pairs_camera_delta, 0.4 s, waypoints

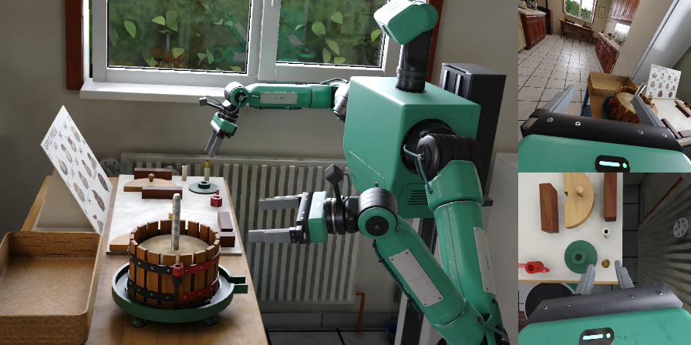R -161 -69 2314, -43 89 18, -29 -32 90, 38. L 4 86 1272, -98 7 20, 16 -42 89, 110. Base. Camera 801, 7 -94 -32

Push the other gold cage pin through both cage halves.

R: position x=-10 y=+35 z=+10 rotation rx=-0.1 ry=+0.5 rz=+0.2 | L: position x=+0 y=+0 z=+0 | base forward=+0 left=+0 turn_left=+0.0
